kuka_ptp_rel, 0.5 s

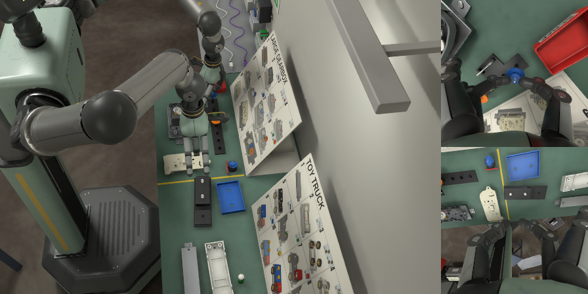R joints 138 32 -127 122 -65 28 -97, 451 -178 230, 1 -3 -100, 0 -100 3, 14, tips 0 -16 145, 23 102 130, 0 15 146, -23 102 129. L joints 104 34 -120 99 -65 10 19, 529 193 53, -4 -4 -100, 70 71 -5, 11, tips 0 16 129, 23 -90 138, 0 -13 131, -23 -92 138. Torso joints 700. Base. Camera 445 -957 1251, 6 60 -80, 99 -10 0

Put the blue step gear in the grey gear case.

R: PTP_REL {A1 -2.13, A2 -2.97, A3 0.74, A4 -0.79, A5 2.26, A6 -2.30, A7 -34.48}
R: GRIP(13.9)
L: PTP_REL {A1 3.85, A2 0.69, A3 4.55, A4 13.46, A5 -3.55, A6 -0.45, A7 11.04}
L: GRIP(0.0)
L: SET_index({index_x 0.0, index_y -1.0, index_z 0.0})
